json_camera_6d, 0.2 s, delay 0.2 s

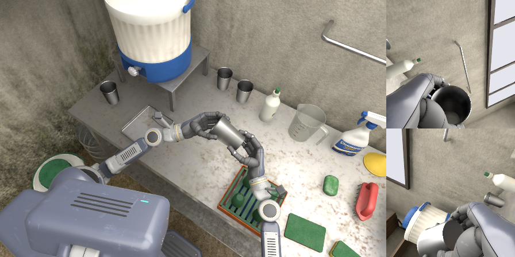R 142 41 821, -78 -62 2, 56 -70 44, 52, tips 15 13 124, 21 81 125, 4 80 125, -12 74 122, -28 76 109. L 88 0 821, 78 28 -55, -56 71 -43, 63, tips 15 -9 124, 22 -87 125, 3 -88 125, -12 -84 121, -27 -84 110. Base. Camera 1009, 1 -52 -85
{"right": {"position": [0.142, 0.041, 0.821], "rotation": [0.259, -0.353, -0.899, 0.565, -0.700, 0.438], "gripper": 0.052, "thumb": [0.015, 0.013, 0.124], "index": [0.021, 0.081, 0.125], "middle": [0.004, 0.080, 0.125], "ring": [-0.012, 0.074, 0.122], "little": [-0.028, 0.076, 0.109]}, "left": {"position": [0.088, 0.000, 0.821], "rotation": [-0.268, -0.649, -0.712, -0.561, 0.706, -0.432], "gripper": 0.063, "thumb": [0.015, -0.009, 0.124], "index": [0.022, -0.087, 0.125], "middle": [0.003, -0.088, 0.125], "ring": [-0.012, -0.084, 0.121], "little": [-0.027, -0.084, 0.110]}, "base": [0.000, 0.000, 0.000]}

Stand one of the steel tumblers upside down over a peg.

{"right": {"position": [0.140, 0.041, 0.822], "rotation": [0.257, -0.354, -0.899, 0.564, -0.701, 0.437], "gripper": 0.037, "thumb": [0.017, 0.045, 0.117], "index": [0.020, 0.063, 0.123], "middle": [0.005, 0.069, 0.123], "ring": [-0.012, 0.074, 0.122], "little": [-0.028, 0.076, 0.109]}, "left": {"position": [0.085, 0.001, 0.821], "rotation": [-0.266, -0.653, -0.709, -0.569, 0.700, -0.431], "gripper": 0.070, "thumb": [0.015, -0.005, 0.124], "index": [0.022, -0.091, 0.125], "middle": [0.003, -0.092, 0.125], "ring": [-0.012, -0.088, 0.121], "little": [-0.027, -0.087, 0.110]}, "base": [0.000, 0.000, 0.000]}
